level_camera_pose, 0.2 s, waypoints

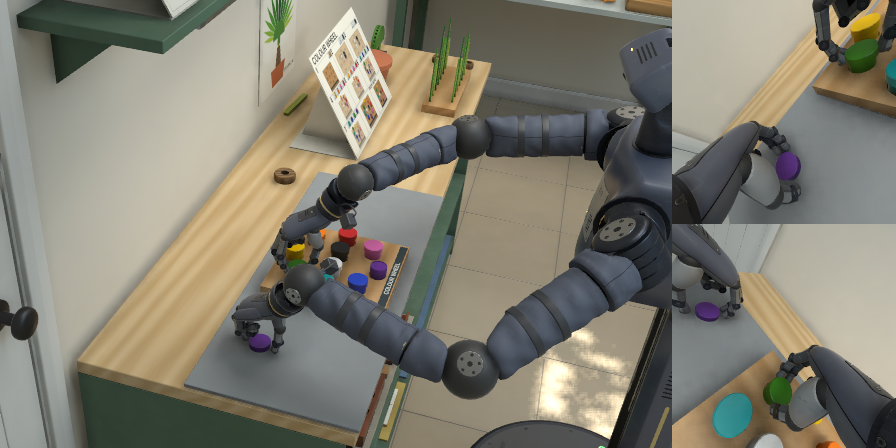R -10 1048 1409, -1 100 0, -100 -1 -6, 33, tips 13 21 124, 24 69 125, 7 70 125, -10 43 56, -22 41 51. L -70 1087 1219, 0 100 0, 81 0 -59, 49, tips 15 -14 124, 24 -79 126, 6 -79 125, -10 -41 66, -22 -39 59. Base. Camera 1111, 4 55 83, 100 -7 0
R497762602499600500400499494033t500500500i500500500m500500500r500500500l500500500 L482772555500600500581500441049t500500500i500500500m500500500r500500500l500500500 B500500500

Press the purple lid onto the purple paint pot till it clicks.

R497764603500600500400500494018t506544482i496478493m499479492 L482772555500600500581500441050
